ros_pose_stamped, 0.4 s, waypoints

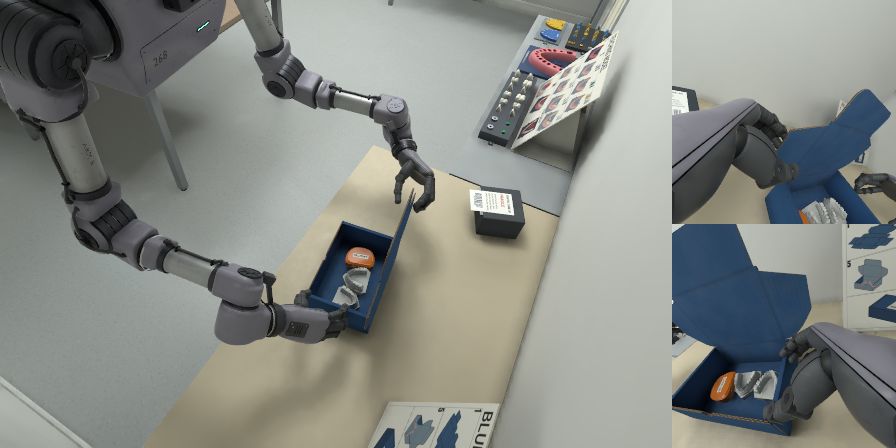R 442 -154 101, -2 78 -62, 100 -4 -8, 72, tips 13 3 125, 24 90 126, 5 90 125, -15 91 122, -37 90 109. L 520 145 166, 1 -93 -38, -100 2 -9, 31, tips 15 -24 124, 23 -70 125, 5 -70 125, -13 -70 122, -33 -70 109. Base. Camera 626 -554 944, -24 57 -79, 91 42 3
right_pose: {position: {x: 0.4421, y: -0.1544, z: 0.1008}, orientation: {x: -0.660, y: -0.612, z: -0.288, w: 0.327}}
right_gripper: {position: 0.0719}
right_thumb: {thumb_x: 0.0135, thumb_y: 0.0033, thumb_z: 0.1246}
right_index: {index_x: 0.0244, index_y: 0.0899, index_z: 0.1259}
right_middle: {middle_x: 0.0050, middle_y: 0.0904, middle_z: 0.1252}
right_ring: {ring_x: -0.0147, ring_y: 0.0906, ring_z: 0.1218}
right_little: {little_x: -0.0371, little_y: 0.0902, little_z: 0.1087}
left_pose: {position: {x: 0.5201, y: 0.1445, z: 0.1662}, orientation: {x: 0.563, y: -0.609, z: 0.416, w: 0.373}}
left_gripper: {position: 0.0306}
left_thumb: {thumb_x: 0.0149, thumb_y: -0.0240, thumb_z: 0.1243}
left_index: {index_x: 0.0225, index_y: -0.0696, index_z: 0.1252}
left_middle: {middle_x: 0.0050, middle_y: -0.0696, middle_z: 0.1251}
left_ring: {ring_x: -0.0128, ring_y: -0.0699, ring_z: 0.1220}
left_little: {little_x: -0.0329, little_y: -0.0702, little_z: 0.1092}
base: {forward: 0.0000, left: 0.0000, turn_left: 0.000}

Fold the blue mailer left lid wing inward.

right_pose: {position: {x: 0.4431, y: -0.1517, z: 0.0888}, orientation: {x: -0.656, y: -0.614, z: -0.289, w: 0.330}}
right_gripper: {position: 0.0720}
right_thumb: {thumb_x: 0.0142, thumb_y: 0.0031, thumb_z: 0.1247}
right_index: {index_x: 0.0247, index_y: 0.0905, index_z: 0.1254}
right_middle: {middle_x: 0.0050, middle_y: 0.0906, middle_z: 0.1252}
right_ring: {ring_x: -0.0150, ring_y: 0.0908, ring_z: 0.1218}
right_little: {little_x: -0.0367, little_y: 0.0904, little_z: 0.1088}
left_pose: {position: {x: 0.5198, y: 0.1434, z: 0.1662}, orientation: {x: 0.563, y: -0.609, z: 0.416, w: 0.373}}
left_gripper: {position: 0.0298}
left_thumb: {thumb_x: 0.0150, thumb_y: -0.0251, thumb_z: 0.1243}
left_index: {index_x: 0.0225, index_y: -0.0688, index_z: 0.1253}
left_middle: {middle_x: 0.0050, middle_y: -0.0697, middle_z: 0.1251}
left_ring: {ring_x: -0.0127, ring_y: -0.0700, ring_z: 0.1220}
left_little: {little_x: -0.0335, little_y: -0.0709, little_z: 0.1092}
base: {forward: -0.0004, left: 0.0004, turn_left: 0.000}
